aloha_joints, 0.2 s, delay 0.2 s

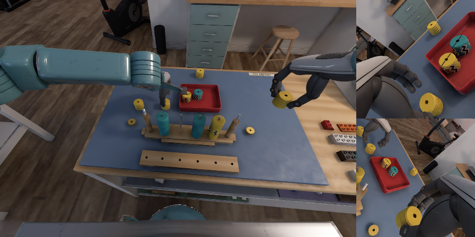R joints 116 83 -89 137 83 -67 33, 419 -269 200, 0 -1 -100, 90 43 0, 28, tips 16 25 124, 24 68 125, 7 68 125. L joints 99 25 -99 107 48 -76 86, 538 49 69, -1 1 -100, -100 8 1, 47, tips 15 -16 124, 24 -78 126, 7 -78 125. Torso joints 232. Base. Head 0 56. Camera 171 0 473, 56 0 -83, 0 -100 0
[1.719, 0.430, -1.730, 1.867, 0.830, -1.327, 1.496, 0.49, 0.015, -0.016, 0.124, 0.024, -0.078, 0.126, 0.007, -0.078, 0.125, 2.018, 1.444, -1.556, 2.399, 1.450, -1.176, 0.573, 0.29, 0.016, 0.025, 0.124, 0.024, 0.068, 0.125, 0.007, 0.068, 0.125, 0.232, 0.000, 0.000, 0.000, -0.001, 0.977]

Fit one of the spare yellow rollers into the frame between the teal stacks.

[1.655, 0.416, -1.757, 1.838, 0.754, -1.297, 1.520, 0.32, 0.016, -0.025, 0.124, 0.024, -0.070, 0.125, 0.007, -0.071, 0.125, 2.018, 1.445, -1.556, 2.399, 1.450, -1.176, 0.572, 0.14, 0.017, 0.043, 0.119, 0.022, 0.058, 0.122, 0.007, 0.060, 0.123, 0.232, 0.000, 0.000, 0.000, -0.003, 0.977]
